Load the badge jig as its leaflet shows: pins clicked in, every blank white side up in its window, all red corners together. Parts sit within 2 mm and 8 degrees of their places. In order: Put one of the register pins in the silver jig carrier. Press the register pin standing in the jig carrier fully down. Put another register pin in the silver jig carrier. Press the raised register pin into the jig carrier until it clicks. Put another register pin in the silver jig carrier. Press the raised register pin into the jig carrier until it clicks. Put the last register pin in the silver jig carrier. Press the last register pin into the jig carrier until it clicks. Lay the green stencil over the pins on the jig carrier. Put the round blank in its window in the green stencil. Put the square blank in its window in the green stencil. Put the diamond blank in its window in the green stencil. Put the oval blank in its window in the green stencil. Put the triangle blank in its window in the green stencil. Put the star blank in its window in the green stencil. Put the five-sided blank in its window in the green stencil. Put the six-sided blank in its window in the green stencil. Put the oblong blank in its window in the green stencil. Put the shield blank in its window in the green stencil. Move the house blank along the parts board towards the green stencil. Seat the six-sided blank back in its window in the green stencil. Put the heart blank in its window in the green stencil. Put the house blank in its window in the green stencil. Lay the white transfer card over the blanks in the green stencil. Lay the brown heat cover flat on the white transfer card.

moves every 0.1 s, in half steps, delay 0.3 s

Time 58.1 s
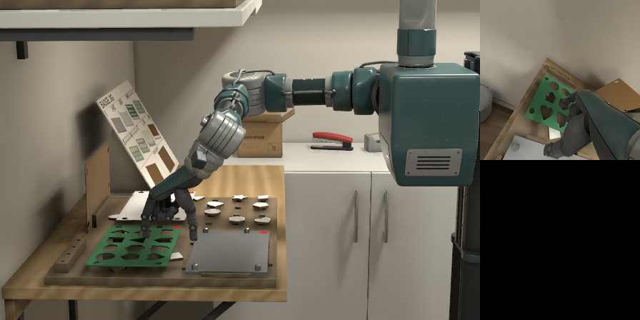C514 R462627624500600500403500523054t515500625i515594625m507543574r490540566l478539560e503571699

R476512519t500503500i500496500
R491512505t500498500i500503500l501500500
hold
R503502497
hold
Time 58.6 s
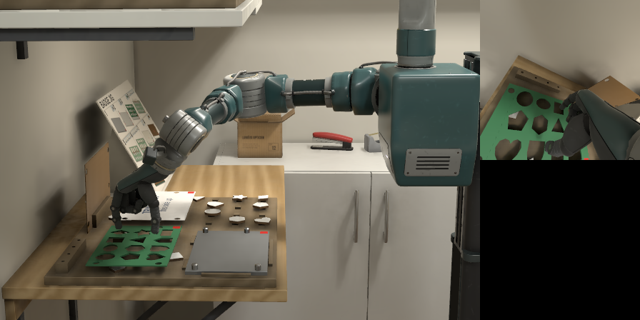C514 R446629637500600500408500539046t515504625i515588626m506543574r490540566l478539559e504573703

hold
hold
R503506497500502500500
R503514497e500504497
R503520497e500506497
R502522496497500500500e500512497
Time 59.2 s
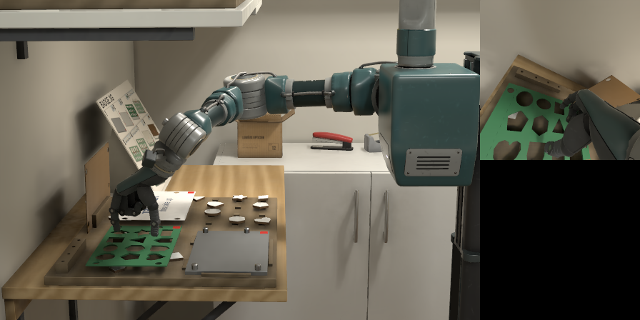C514 R445630637500600500408500539048t515503625i515590626m506543574r490540566l479539559e504573703

R503522497e501512501
R501516499
R501510499
R503508497
hold
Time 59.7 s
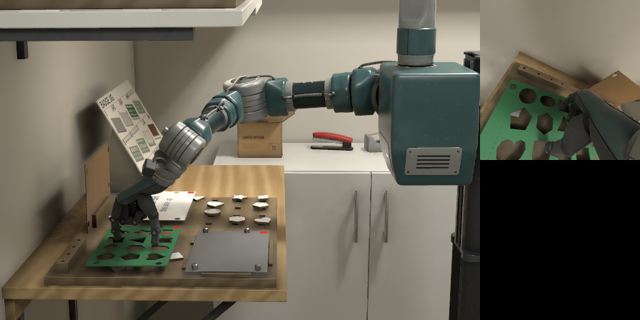C514 R446635637500600499408500539048t515503625i515590626m506543574r490540566l479539559e504575702

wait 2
Rt500503500i500496500
hold
Ri500495500
Rt500498500i500495500
Rt500505500i500494500
Rt500519499i501482499m501500497r500501498l500501498
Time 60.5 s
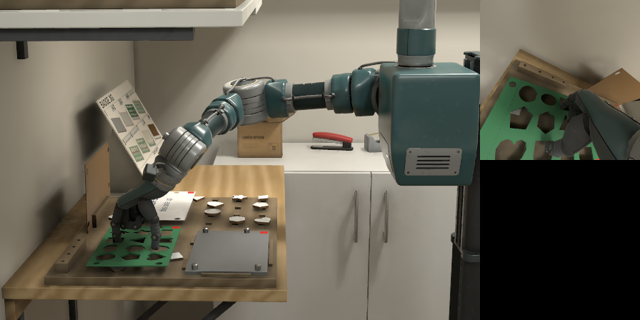C514 R446637637500600499408500539046t515505625i515588625m506543574r490540566l479539559e504576702

Rt502532496i503472496r500500497l500500497
Rt502534495i503470495m501500497
Rt503535495i503468494m500500497r500500497l501500498
Rt503534494i502467493m500500497r500500497l501501498
Rt502530493i502471492m500500497l501501498
